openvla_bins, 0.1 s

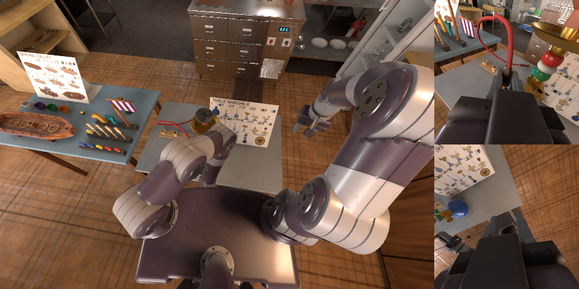R 333 -53 642, 6 37 93, 91 35 -20, 40. L -133 12 874, -40 -68 62, 92 -35 20, 21. Base. Camera 1012, 0 -49 -87

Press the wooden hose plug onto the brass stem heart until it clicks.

128 128 128 128 128 128 108 138 125 127 128 128 128 2 128 128 128
